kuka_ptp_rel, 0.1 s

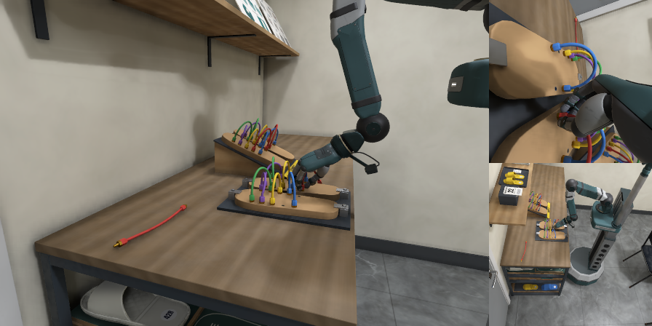R joints -10 66 133 -71 -43, 462 56 48, 42 -35 -84, 73 68 9, 6, tips 17 36 124, 25 59 125, 7 55 124. Torso joints 784. Base. Camera 219 822 307, 48 -84 -25, -87 -50 1

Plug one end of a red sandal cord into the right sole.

PTP_REL {A1 0.01, A2 -0.33, A3 0.13, A4 0.49, A5 0.34}
GRIP(19.5)
